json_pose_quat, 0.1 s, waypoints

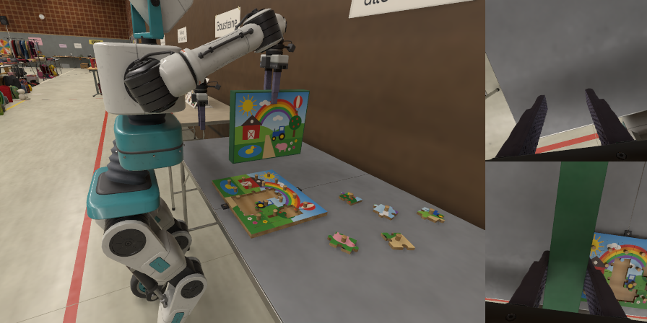R 512 28 306, 0 0 -100, 2 -100 0, 45. L 313 354 128, 0 0 -100, -12 -99 0, 58. Base. Camera 4 -817 458, 39 83 -40, 91 -41 4
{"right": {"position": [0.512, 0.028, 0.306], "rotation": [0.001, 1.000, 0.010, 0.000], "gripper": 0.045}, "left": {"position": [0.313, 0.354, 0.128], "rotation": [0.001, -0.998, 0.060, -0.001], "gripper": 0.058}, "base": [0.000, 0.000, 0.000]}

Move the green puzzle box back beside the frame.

{"right": {"position": [0.514, 0.040, 0.301], "rotation": [-0.001, 1.000, -0.003, 0.003], "gripper": 0.040}, "left": {"rotation": [0.000, -0.998, 0.059, -0.001]}}
